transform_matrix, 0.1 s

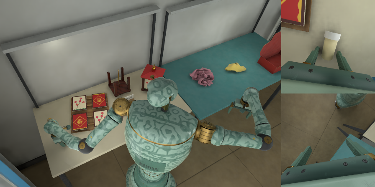R 376 -454 260, 0 0 -100, 0 100 0, 110. L -111 640 21, 7 -12 -99, -87 -49 0, 54. Base. Camera -639 -78 1445, 61 19 -77, 33 -94 3
right matrix: -1.000 -0.001 0.000 0.376 -0.001 1.000 -0.001 -0.454 0.000 -0.001 -1.000 0.260; gripper: 0.110
left matrix: 0.490 -0.869 0.067 -0.111 -0.861 -0.495 -0.119 0.640 0.136 0.000 -0.991 0.021; gripper: 0.054
base: 0.000 0.000 0.000

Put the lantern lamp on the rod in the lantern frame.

right matrix: -1.000 -0.001 0.000 0.377 -0.001 1.000 -0.001 -0.454 0.000 -0.001 -1.000 0.260
left matrix: 0.490 -0.869 0.067 -0.112 -0.861 -0.495 -0.118 0.641 0.136 0.000 -0.991 0.021; gripper: 0.014
